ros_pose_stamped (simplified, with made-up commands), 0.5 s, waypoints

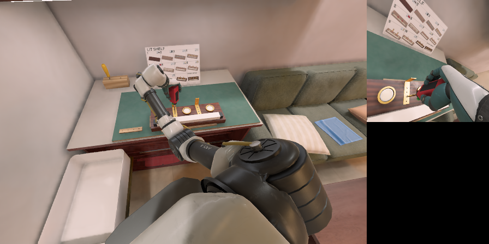R 554 -353 207, -11 -8 -99, 50 -87 2, 29, tips 15 25 124, 22 65 124, 3 74 126, -13 72 122, -28 83 110. Base. Head -38 52. Camera 55 -50 711, 48 -38 -79, -61 -79 0
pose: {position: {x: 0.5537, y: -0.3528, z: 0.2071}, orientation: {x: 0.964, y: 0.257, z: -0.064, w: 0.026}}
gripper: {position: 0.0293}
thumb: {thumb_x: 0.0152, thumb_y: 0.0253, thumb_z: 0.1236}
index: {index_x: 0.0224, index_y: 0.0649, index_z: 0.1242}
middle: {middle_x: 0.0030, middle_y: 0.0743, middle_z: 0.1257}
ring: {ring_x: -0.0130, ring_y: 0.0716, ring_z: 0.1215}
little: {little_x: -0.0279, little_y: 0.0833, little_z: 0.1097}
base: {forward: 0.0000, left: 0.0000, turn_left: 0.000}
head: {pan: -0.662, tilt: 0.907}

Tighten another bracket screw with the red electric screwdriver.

pose: {position: {x: 0.5503, y: -0.3515, z: 0.1927}, orientation: {x: 0.966, y: 0.248, z: -0.073, w: 0.022}}
gripper: {position: 0.0139}
thumb: {thumb_x: 0.0201, thumb_y: 0.0652, thumb_z: 0.1056}
index: {index_x: 0.0204, index_y: 0.0478, index_z: 0.1181}
middle: {middle_x: 0.0039, middle_y: 0.0592, middle_z: 0.1205}
ring: {ring_x: -0.0120, ring_y: 0.0655, ring_z: 0.1204}
little: {little_x: -0.0278, little_y: 0.0831, little_z: 0.1098}
base: {forward: -0.0001, left: 0.0001, turn_left: 0.000}
head: {pan: -0.660, tilt: 0.907}
